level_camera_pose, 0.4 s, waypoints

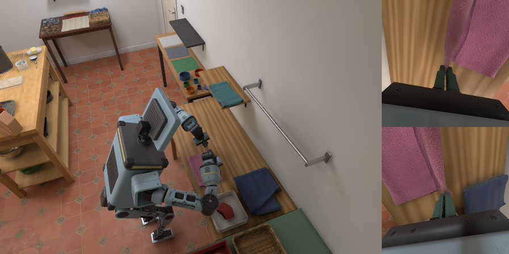R 123 1460 940, 32 94 13, 88 -35 31, 3. L 47 1461 1165, 32 94 11, -89 34 -32, 6. Base. Camera 2349, -3 73 68, 100 4 0
R531865485532594513588465531003 L512865541532594511411534468006 B500500500

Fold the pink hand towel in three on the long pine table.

R531865485532594513589466531000 L512865541532594511411534468007 B436500500
